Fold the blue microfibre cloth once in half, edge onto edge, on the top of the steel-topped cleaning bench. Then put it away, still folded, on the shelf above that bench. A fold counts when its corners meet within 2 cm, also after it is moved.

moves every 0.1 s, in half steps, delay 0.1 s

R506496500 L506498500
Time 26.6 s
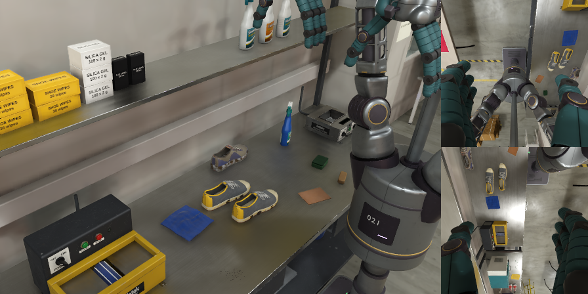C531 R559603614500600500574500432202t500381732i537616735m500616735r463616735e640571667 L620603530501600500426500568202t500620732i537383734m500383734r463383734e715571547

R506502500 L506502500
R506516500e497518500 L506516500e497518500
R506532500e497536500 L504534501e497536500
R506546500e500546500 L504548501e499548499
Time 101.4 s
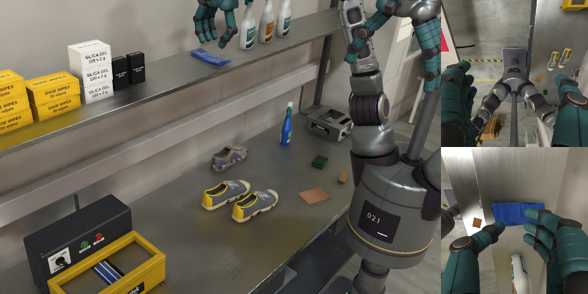C531 R501640696491599509427488568047t500461732i537536735m500536735r463536735e618575672 L620601530501600500426500568202t500620732i537383734m500383734r463383734e716568547

R504496499
hold
R507498501
R514508511506500506500
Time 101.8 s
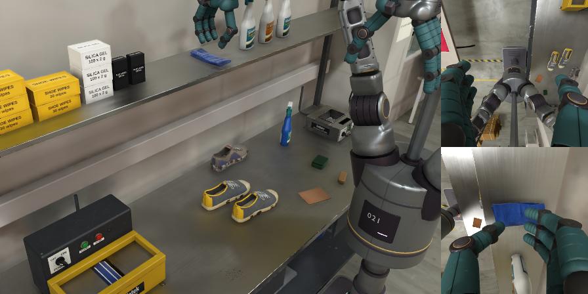C531 R501640696491599508427488568047t500461732i537536735m500536735r463536735e618575673 L619601530501600500426500568202t500620732i537383734m500383734r463383734e716568547

R523518522512500514500e565504571
R529526528514498520500e582508585
R530530526514498520500
R519528512510500513500
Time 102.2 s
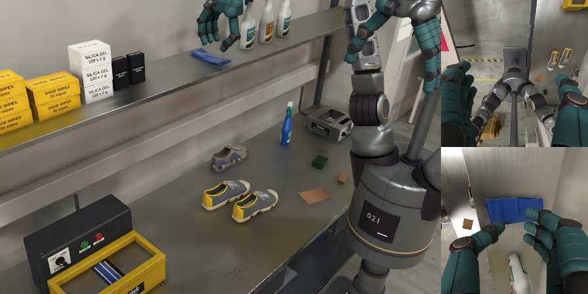C531 R504645701482597517429475566047t500461732i537536735m500536735r463536735e629576685 L620601530501600500426501568202t500620732i537383734m500383734r463383734e715569547

R510524501
R501514496
R501506499499498499500
R504496501
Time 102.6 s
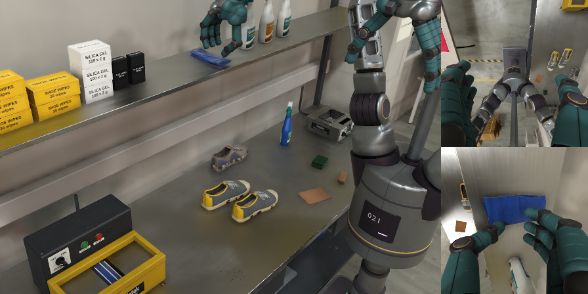C531 R505650701478595521430470565047t500461732i537536735m500536735r463536735e636577690 L619601530501600500426500568202t500620732i537383734m500383734r463383734e715569547

hold
hold
hold
R504500499
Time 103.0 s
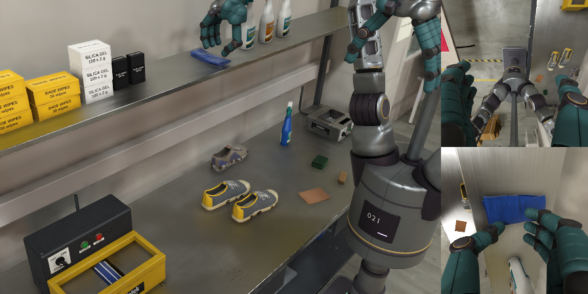C531 R506650702478595520430470565047t500461732i537536735m500536735r463536735e636577691 L620601530501600500426500568202t500620732i537383734m500383734r463383734e715569547

R503510500
R503516503
R506514506
R510510507
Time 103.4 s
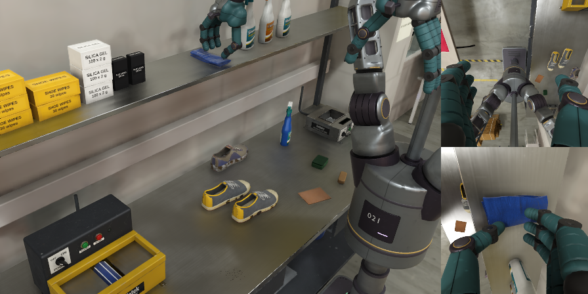C531 R505653702478595520430470565047t500461732i537536735m500536735r463536735e636577691 L619601530501600500426500568202t500620732i537383734m500383734r463383734e715569547

R513508507
hold
R507500504
Rt500497501
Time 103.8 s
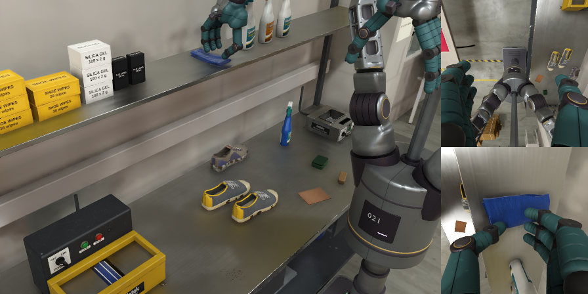C531 R506654703478596520430471565044t500464731i537536735m500536735r463536735e637577692 L620601530501600500426500568202t500620732i537383734m500383734r463383734e715569547

R504500501t500496501
hold
Rt500496502
Rt500495502
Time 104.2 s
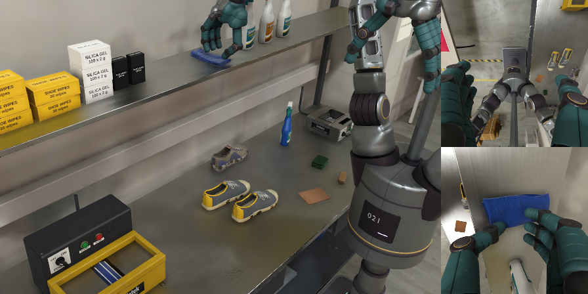C531 R506654703478596520430471565044t500464731i537536735m500536735r463536735e637577692 L620601530501600500426501568202t500620732i537383734m500383734r463383734e715569547

hold
Rt500495502
R506492500500500500500t500491502i500503500m500503500r500503500
R506486500t500490502
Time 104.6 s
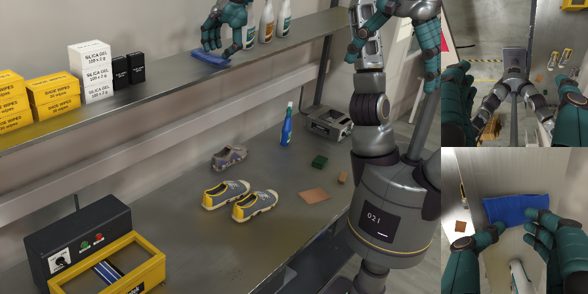C531 R506654703478596520430471565045t500463732i537536735m500536735r463536735e637577692 L620601530501600500426500568202t500620732i537383734m500383734r463383734e715569547

R504476499501500501500t500490501
R503466497
R498454490497500497500t500498500
R488450480490500487500t500504499
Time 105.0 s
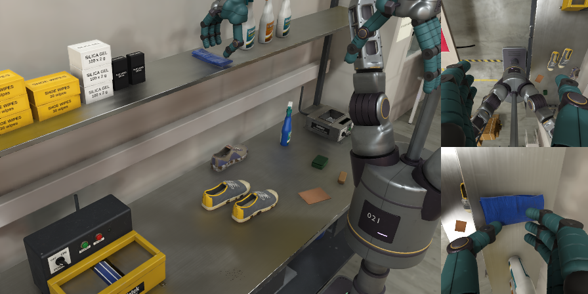C531 R506649703478596520430470565058t500453733i537539735m500539735r463539735e637577691 L620601530501600500426501568202t500620732i537383734m500383734r463383734e715569547

R478452471484500482500t500505499
R474462466484500482500t500505499
R480472472490500487500
hold
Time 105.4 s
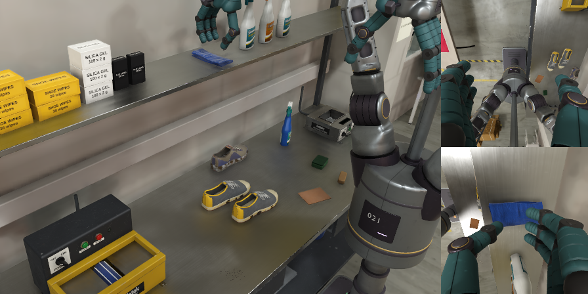C531 R502641697489599509427486567054t500457732i537539735m500539735r463539735e623575678 L619601530500600500426500568202t500620732i537383734m500383734r463383734e716568547

R507492498501502499500
R511494505
R507494501499500501500
hold
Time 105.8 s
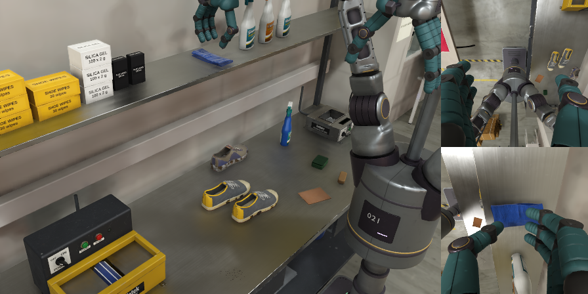C531 R502640696492599509427488568053t500458732i537539735m500539735r463539735e618575672 L620601530501600500426500568202t500620732i537383734m500383734r463383734e716568547

hold
R513494487503500503500t500496500i500505500m500505500r500505500
R529488475t500490500i500511500m500510500r500510500
R549480461504500504500t500485500i500515500m500515500r500515500
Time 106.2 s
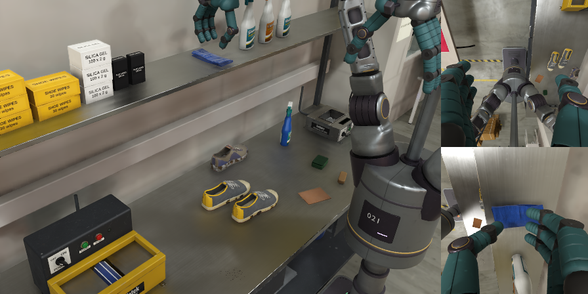C531 R502640694490599509427487567057t500456732i537541735m500542735r463541735e619575673 L619601530501600500426501568202t500620732i537383734m500383734r463383734e716569547

R560476452506500506500t500487500i500512500
R563474444504500507500
R563474441503498506500r500503500
R560476441504498504500e535510536
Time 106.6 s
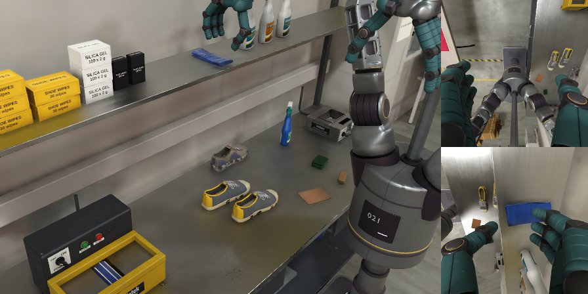C531 R513635684484598514429479567083t500443732i537555735m500554735r463554735e632577688 L620601530501600500426500568202t500620732i537383734m500383734r463383734e715569547

R558480442504500501500e526508528
R557480441504500501500e520506519
R559478445503500500500
R550480454501500501500
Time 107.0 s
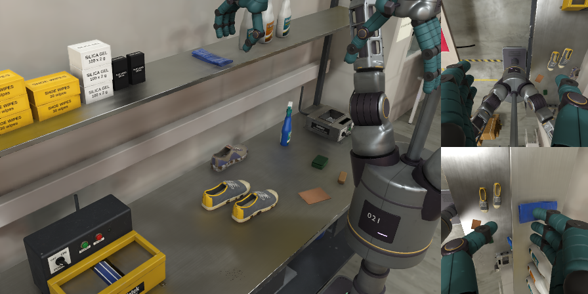C531 R523631673478596519430471565084t500442732i537555735m500555735r463555735e641579696 L619601530501600500426501568202t500620732i537383734m500383734r463383734e715569547

R539486468500500500500
R522494483
hold
hold
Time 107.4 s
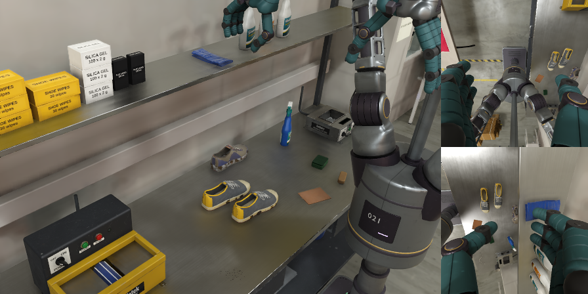C531 R530628667476595521431469565085t500442732i537555735m500555735r463555735e645580698 L620601530501600500426500568202t500620732i537383734m500383734r463383734e715569547

R503498500
hold
hold
hold
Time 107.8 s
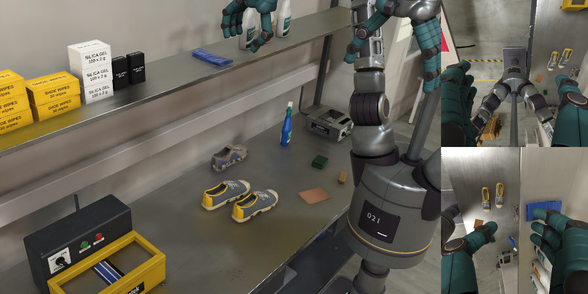C531 R529629667478596520430471565085t500442732i537555735m500555735r463555735e644579698 L619601530501600500426501568202t500620732i537383734m500383734r463383734e715569547

R506494500
hold
hold
R504498499
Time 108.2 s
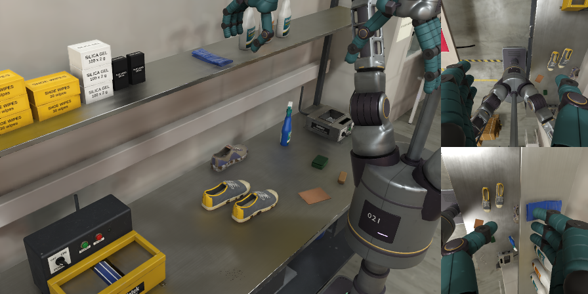C531 R530628667478596520430471565085t500442732i537555735m500555735r463555735e644579698 L620601530501600500426500568202t500620732i537383734m500383734r463383734e715569547

hold
R506496500
hold
hold
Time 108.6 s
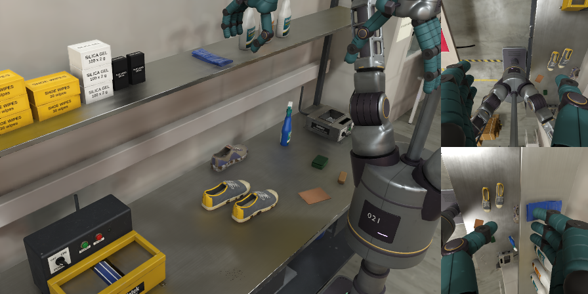C531 R529629667478596520430471565085t500442732i537555735m500555735r463555735e644579698 L620601530501600500426501568202t500620732i537383734m500383734r463383734e715569547

hold
hold
hold
hold
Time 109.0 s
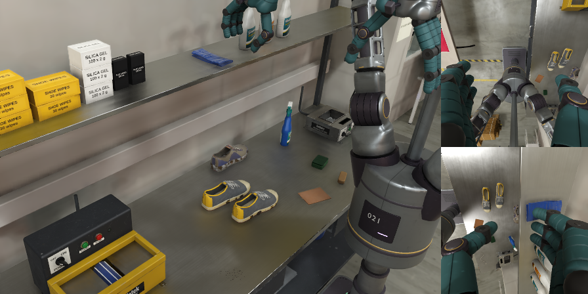C531 R529629667478596520430471565085t500442732i537555735m500555735r463555735e644579698 L620601530501600500426500568202t500620732i537383734m500383734r463383734e715569547

hold
hold
hold
hold
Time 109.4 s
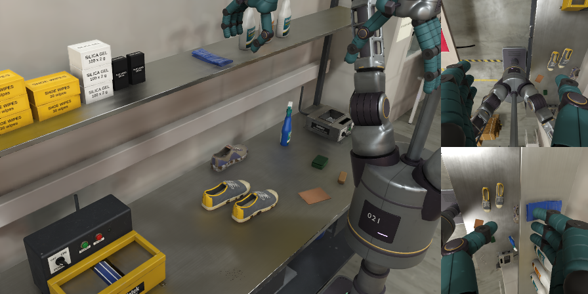C531 R529629667478596520430471565085t500442732i537555735m500555735r463555735e644579698 L620601530501600500426500568202t500620732i537383734m500383734r463383734e715569547

hold
hold
hold
hold
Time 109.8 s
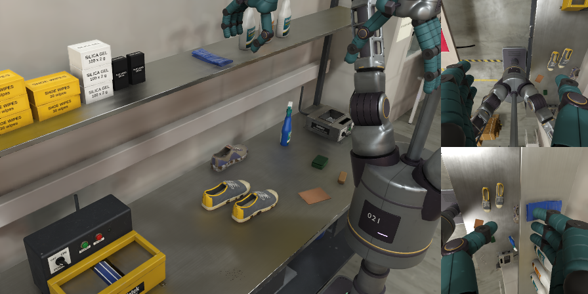C531 R529629667478596520430471565085t500442732i537555735m500555735r463555735e644579698 L620601530501600500426500568202t500620732i537383734m500383734r463383734e715569547

done
